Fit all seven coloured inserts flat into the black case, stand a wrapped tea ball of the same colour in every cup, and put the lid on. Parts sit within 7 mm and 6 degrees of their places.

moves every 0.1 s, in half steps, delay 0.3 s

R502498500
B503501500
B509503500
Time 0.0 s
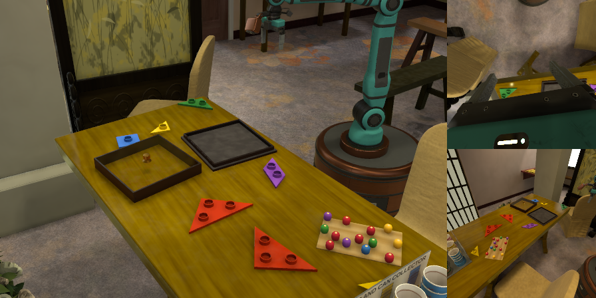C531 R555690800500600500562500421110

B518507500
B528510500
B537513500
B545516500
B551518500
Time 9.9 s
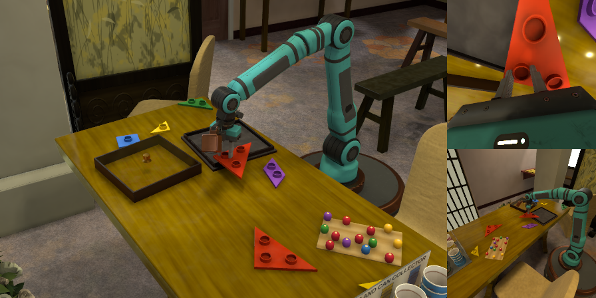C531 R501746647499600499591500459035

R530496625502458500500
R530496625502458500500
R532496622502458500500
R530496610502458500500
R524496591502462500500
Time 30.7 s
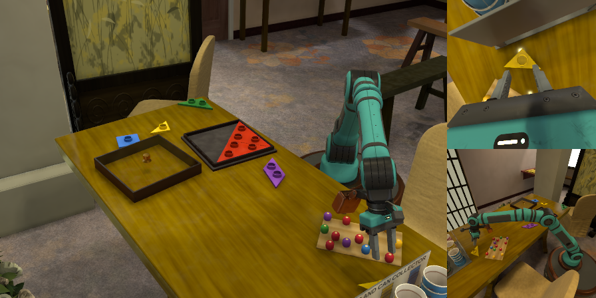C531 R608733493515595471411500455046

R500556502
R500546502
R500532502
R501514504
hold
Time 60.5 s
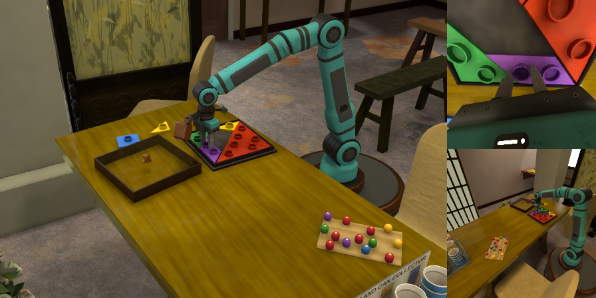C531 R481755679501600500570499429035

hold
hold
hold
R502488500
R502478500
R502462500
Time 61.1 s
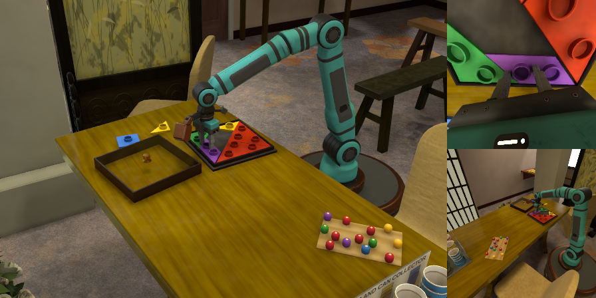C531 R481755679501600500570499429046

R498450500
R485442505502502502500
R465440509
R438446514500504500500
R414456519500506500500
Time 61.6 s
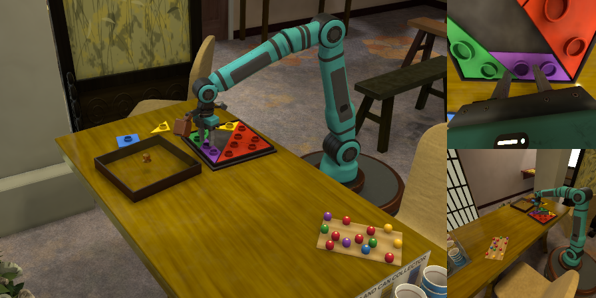C531 R481750679501600500570499429046

R399472524500508500500
R391486527500508500500
R389494528500506500500
R387498526500506502500
R389498526500506502500
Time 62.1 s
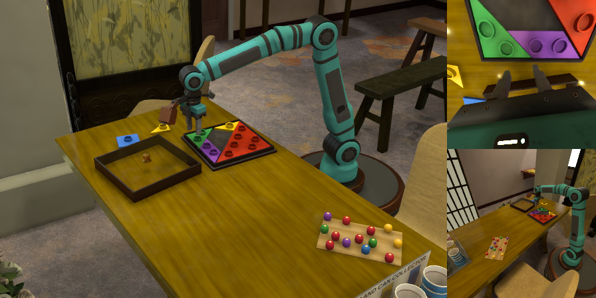C531 R466739682501600500567499426046

R389496526500506502500
R387496526500506502500
R389500526502506502500
R389508526502508502500
R389520526
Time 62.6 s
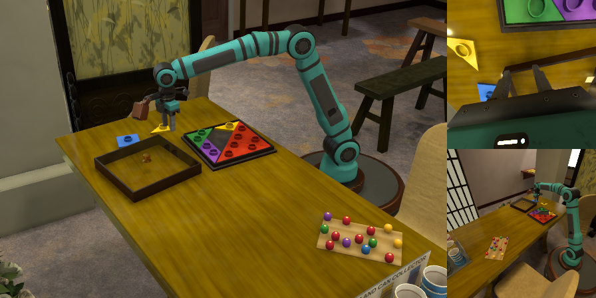C531 R439739688501600500563499423046

R389532526500506502500
R391542527500506502500
R405544523500508502500
R422544517
R449534512500504502500
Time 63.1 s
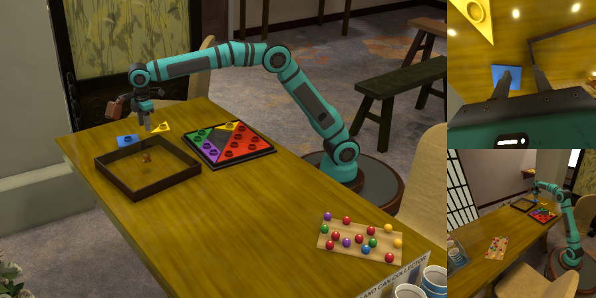C531 R413742694501600501559500420046

R471524508
R491510504
hold
hold
hold
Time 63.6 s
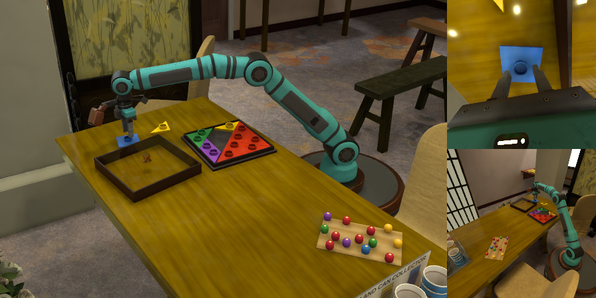C531 R396752698500600501556500417046

R502506500
R502518498498502500500
R502524500
R502522500
R502514500500500500500
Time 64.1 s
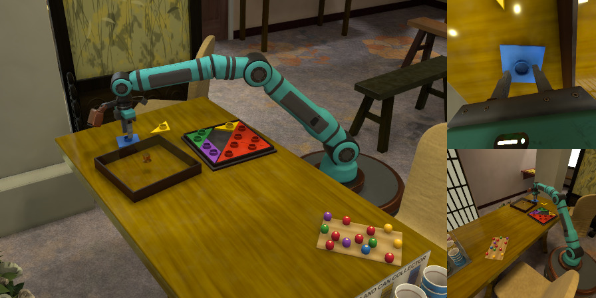C531 R396753699500600501556501417046

R504510499
hold
R504500499
R502496500
R502496500500500500483
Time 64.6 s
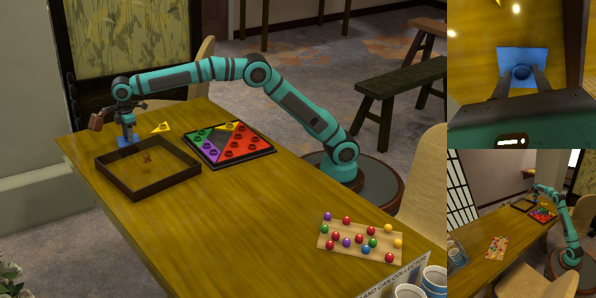C531 R396758698500600500555500417046

hold
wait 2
R502490500500500500492
R502480500
R506464501
R512446500500502500500
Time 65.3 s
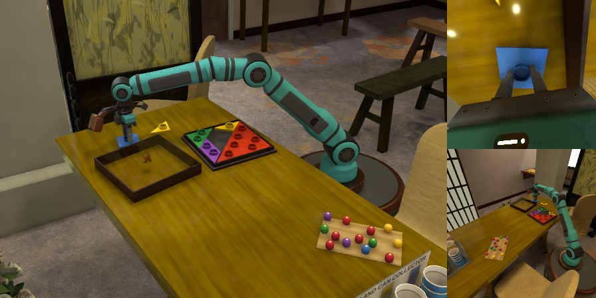C531 R396758698500600500555500417035

R531432502500508500500
R556428503500514500500
R587434508500518500500
R612444509500518500500
R624462511500520500500
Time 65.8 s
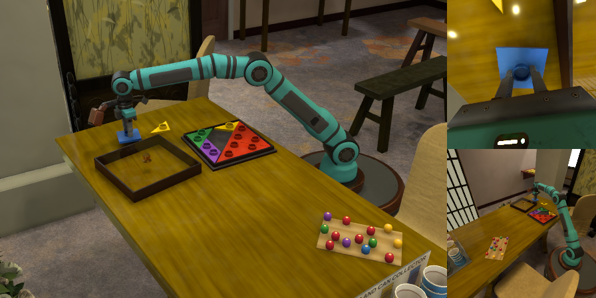C531 R398750699501600500554500416035

R630480509500520500500
R630492509500520500500
R630496509500520500500
R631496511500520500500
R631496511500522500500
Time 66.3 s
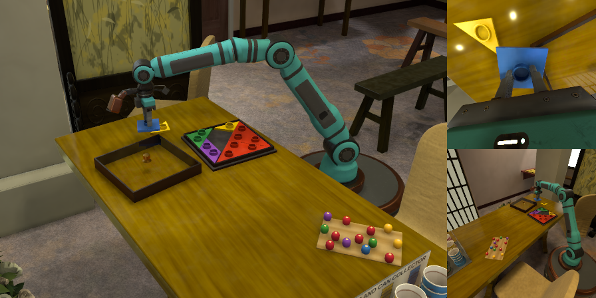C531 R422740700500600500540500409035

R631496511500520500500
R630496509500520500500
R632496509500520498500
R632496509500522498500
R631496511502522498500
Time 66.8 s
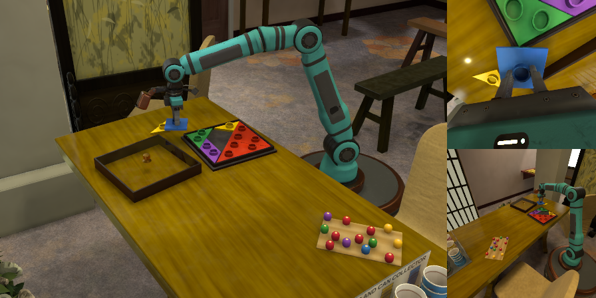C531 R451740703500600500525500403035

R627496512502520500500
R614496511500520500500
R595498506500518500500
R566504504500514500500
R537512501500508500500
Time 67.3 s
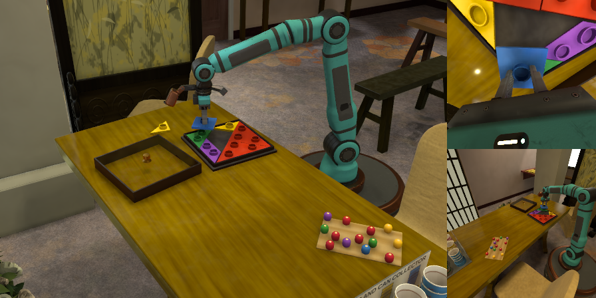C531 R480740705500600500508500400035

R516522501
R506528501
R502528500
R502522500
R502514500500500500500
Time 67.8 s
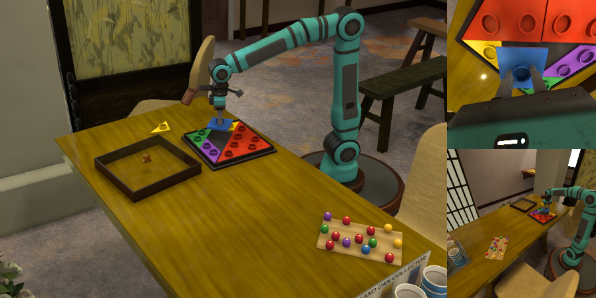C531 R494742706500600500498500400035

hold
hold
hold
R502502500500500498500
R502510502497502496500
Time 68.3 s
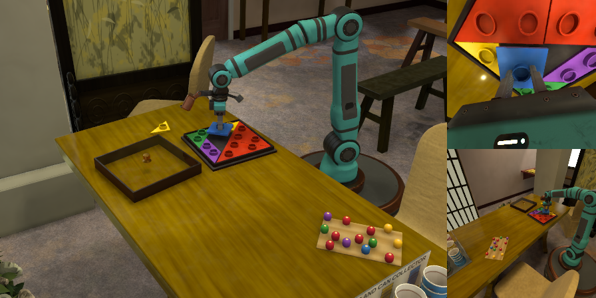C531 R494748706500600500498500400035

R502516502
R502520502
R504520499
R502520500
R502516500
R502512502
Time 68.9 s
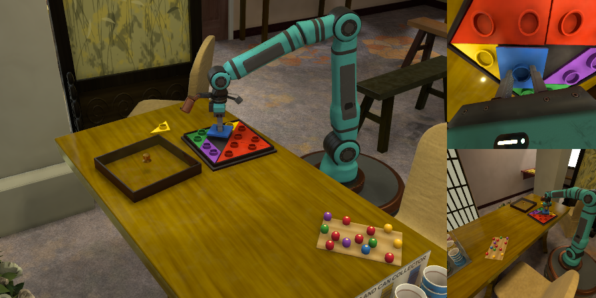C531 R494751706502600498497498400035

R504508501
hold
R502502502
hold
R502502500
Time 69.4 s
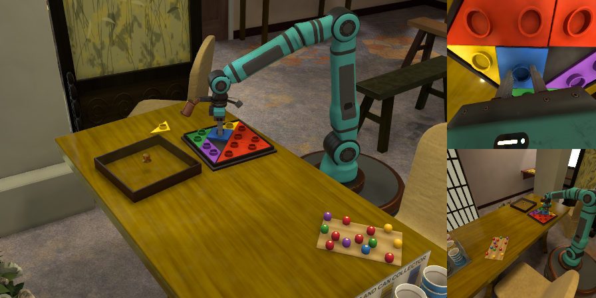C531 R495755706502600498497499400035

R502502500500500500511
hold
hold
hold
R502496500
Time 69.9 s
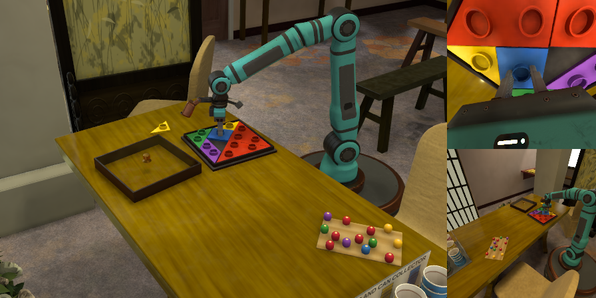C531 R495755707502600499497499400042

R502490500
R502482500
R502470500
R500460500
R489456504500502500500
R473460509
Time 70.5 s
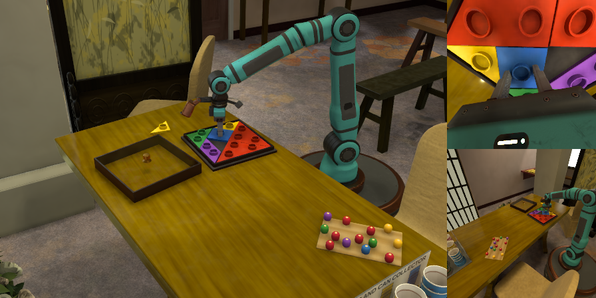C531 R495755707502600499497499400046

R446470517500506502500
R421482523500508502500
R400492530502508502500
R388496534502508500500
R384498535502508500500
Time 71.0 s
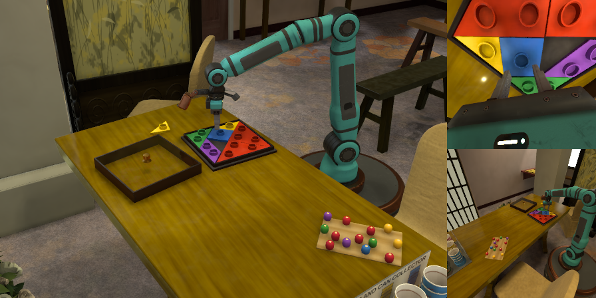C531 R490746708502600499496499400046

R384498535500508502500
R386498534500508502500
R386500534500508502500
R384506535502508502500
R386516534502508502500
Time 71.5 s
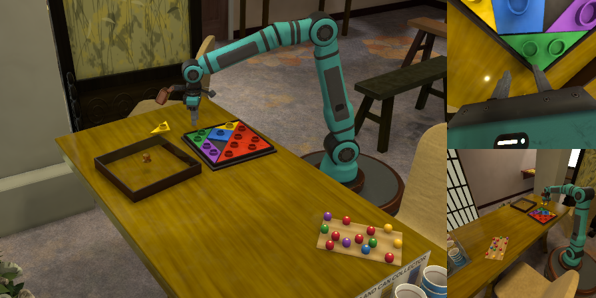C531 R464746715502600499489499401046

R400524530502508502500
R417526524500508502500
R446522517500506502500
R469516510500504502500
hold
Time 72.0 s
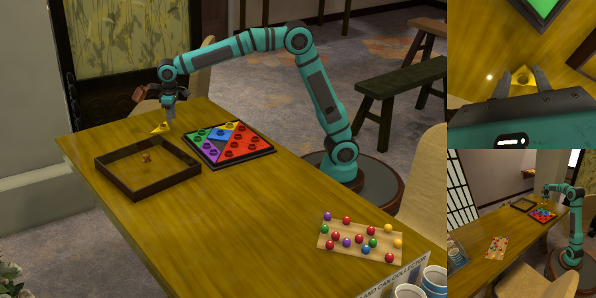C531 R438749723501600500483500401046

R498502500
hold
hold
R502508500
R502516500500500502500
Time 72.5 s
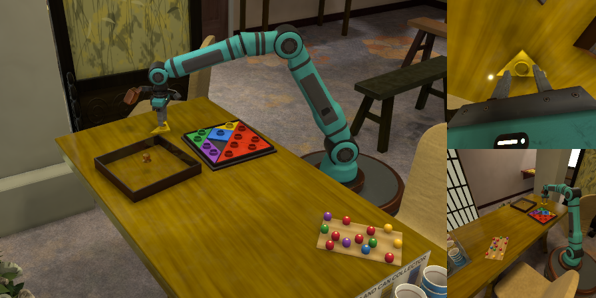C531 R430752726501600500480500402046

R502524500
R502520500
R502516500
R502510500
hold
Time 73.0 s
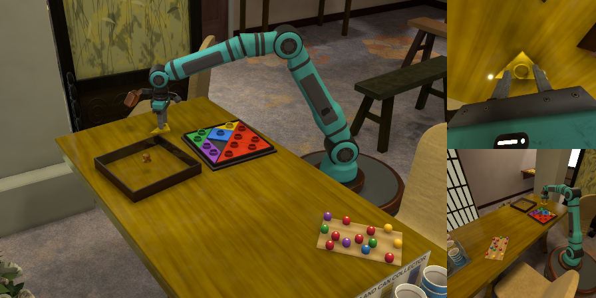C531 R430756726500600500480500402046

R502500500
R502498500500500500483
hold
hold
hold
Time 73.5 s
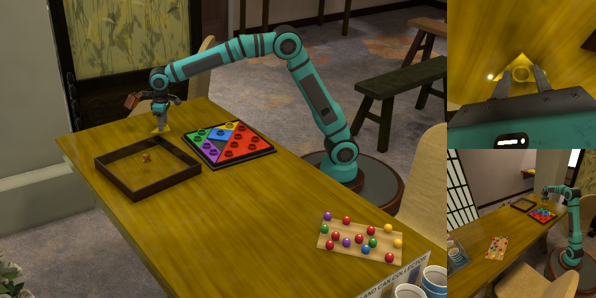C531 R430758726500600500480500402046

R504494499
R504488499500498500492
R506478499
R517462493500490500500
R531452482500482500500
R557444467500470502500
R578446452500464500500
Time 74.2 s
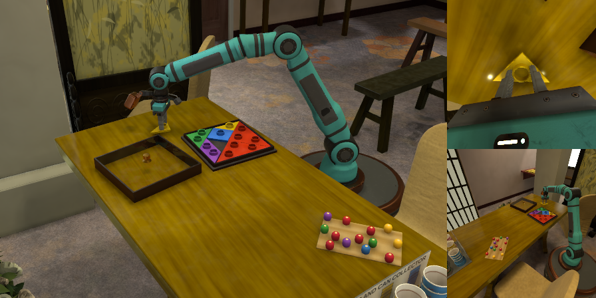C531 R430757726500600500480500402034

R597454445498460500500
R604468439498460500500
R606484437500460500500
R606492437500460500500
R606496437500460498500
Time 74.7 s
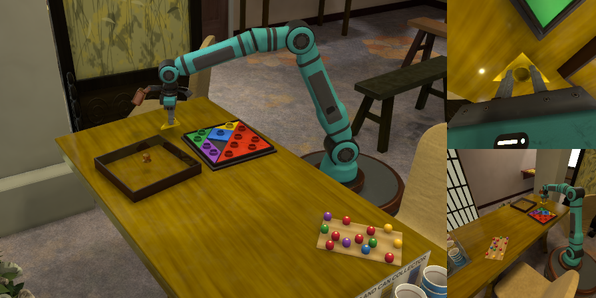C531 R443747718500600501503501400034

R608496436500460498500
R608496436500460498500
R608496436500460500500
R604496439498460500500
R599496442498460500500
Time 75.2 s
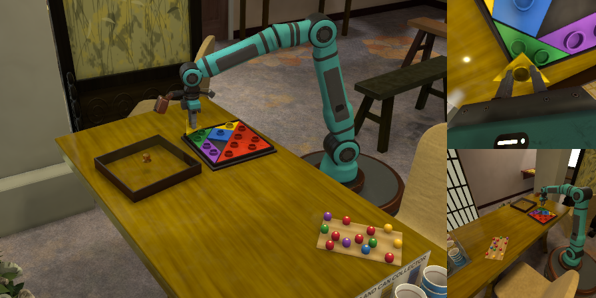C531 R467745703500600501535501406034

R581498454500464498500
R558500464500470498500
R533502479500480498500
R517506491
R506506497
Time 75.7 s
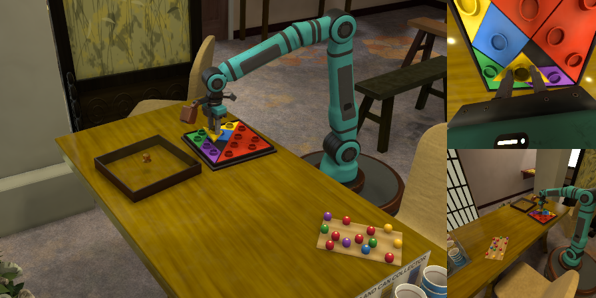C531 R490745690499600501563501422034

R502508500
R502508500
R502506500
hold
hold
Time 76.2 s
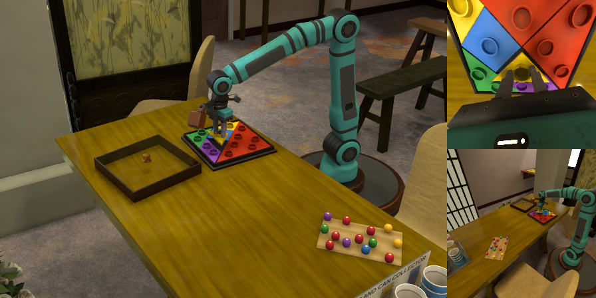C531 R494747687500600500569500428034

hold
R502502502498498502500
R502508502
R502516502
R502520500
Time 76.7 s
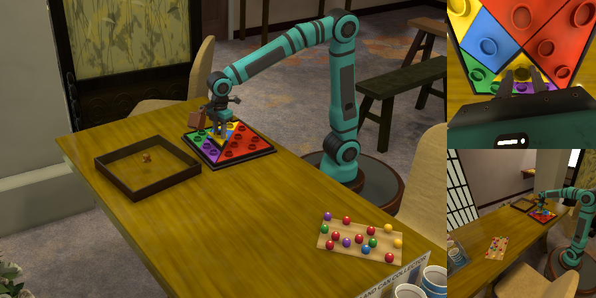C531 R494748687500600500569500428034

R502522500
R502520500
R502518500
R502514500
R502508500
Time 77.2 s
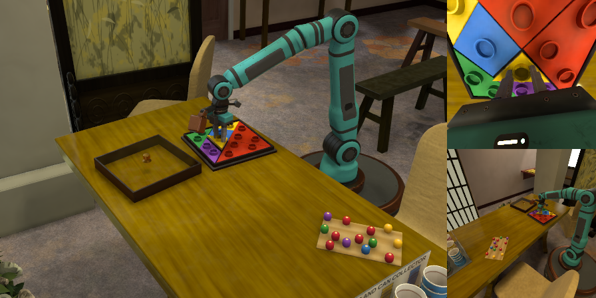C531 R494752687499600500570500428034

hold
R502502500
hold
R502502500
R502500502500500500512
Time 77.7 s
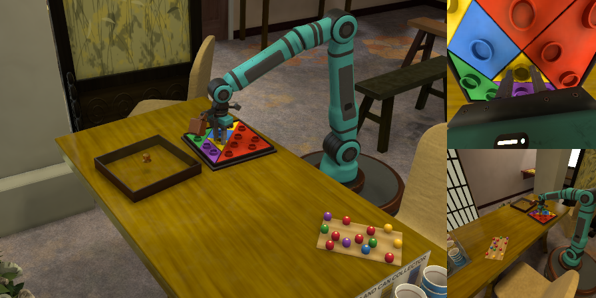C531 R494755687499600500570500428034

hold
hold
R502498500
hold
R502492500
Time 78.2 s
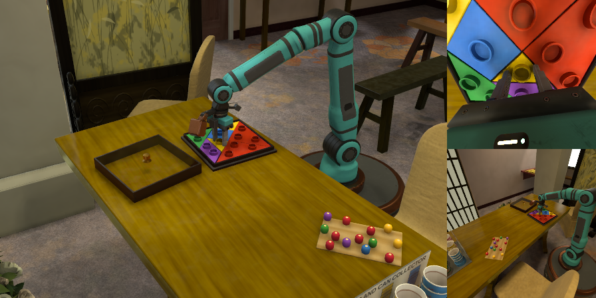C531 R494756687499600500570500428046

R502482500
R502470500
R504464499
R509464492
R517468480500500502489
R533478459
R551488435
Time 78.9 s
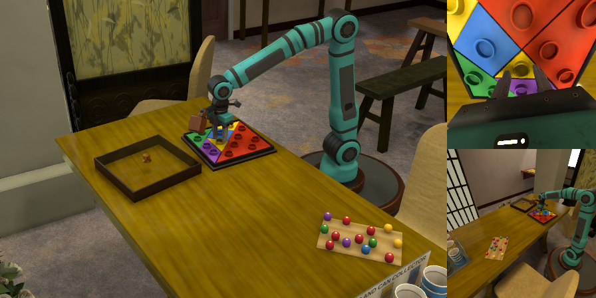C531 R494751687499600500570500428046

R565496416
R573498404
R579498401
R580496399
R580496399
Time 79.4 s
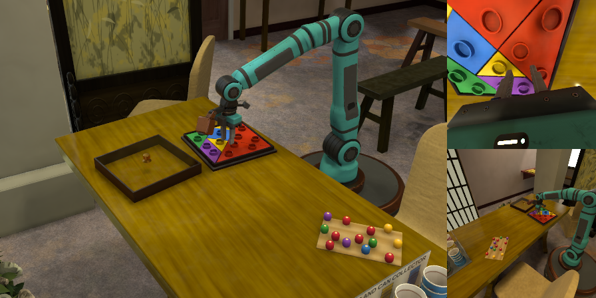C531 R504748674498600500570501428035

R580498399
R580498399
R580498397498500498500
R578498397
R578498399
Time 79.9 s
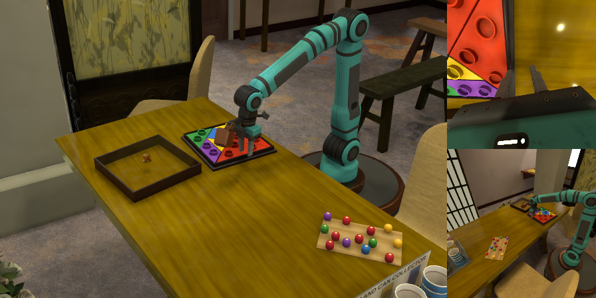C531 R522748651498600500570502428035

R578498399500500498500
R580498399
R578498397
R578498399
R578498399
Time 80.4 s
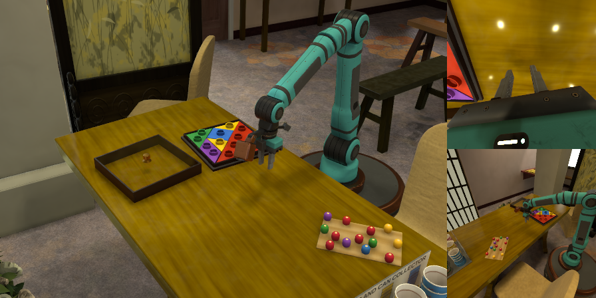C531 R539748627499600500570501428035

R578498399
R578498399
R578498399
R578498399
R578498399
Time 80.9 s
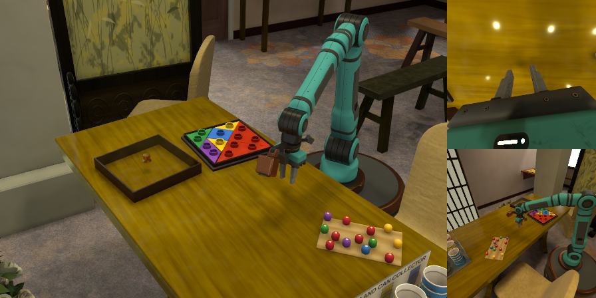C531 R557748604499600501570501428035

R578500399
R577502402
R568508411
R557510426
R539512450
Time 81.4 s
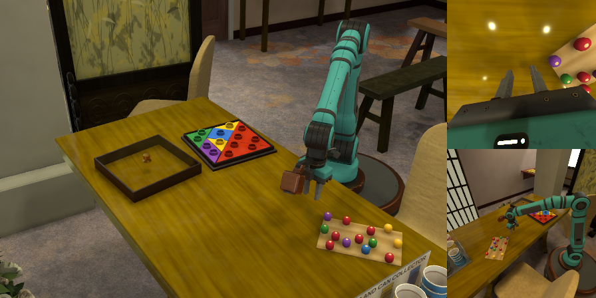C531 R575748580499600501570501428035

R523508473
R510504490
hold
hold
hold
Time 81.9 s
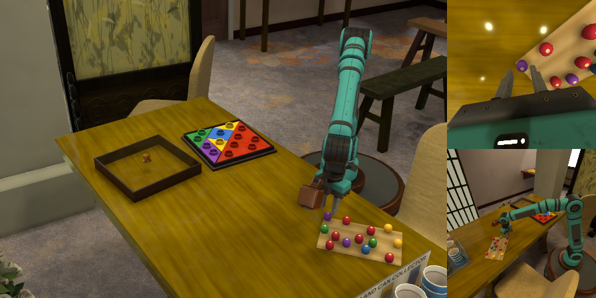C531 R585751567499600500570501428035

hold
hold
R499496504
hold
R499496504
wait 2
R499506504
